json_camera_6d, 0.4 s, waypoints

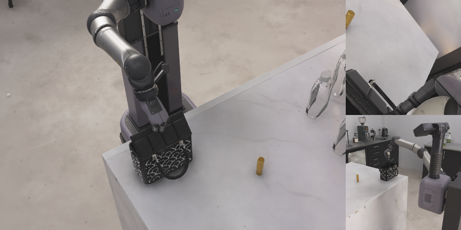R -35 36 1483, -1 55 84, 50 73 -47, 0, tips 12 31 105, 14 42 105, 5 38 53, -8 36 47. Camera 2324, -5 -63 -77
{"arm": {"position": [-0.035, 0.036, 1.483], "rotation": [0.866, -0.413, 0.282, 0.500, 0.727, -0.470], "gripper": 0.000, "thumb": [0.012, 0.031, 0.105], "index": [0.014, 0.042, 0.105], "middle": [0.005, 0.038, 0.053], "ring": [-0.008, 0.036, 0.047]}}

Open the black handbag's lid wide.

{"arm": {"position": [-0.038, 0.025, 1.477], "rotation": [0.862, -0.418, 0.287, 0.506, 0.681, -0.529], "gripper": 0.018, "thumb": [0.013, 0.016, 0.104], "index": [0.012, 0.065, 0.105], "middle": [0.005, 0.037, 0.057], "ring": [-0.008, 0.034, 0.052]}}
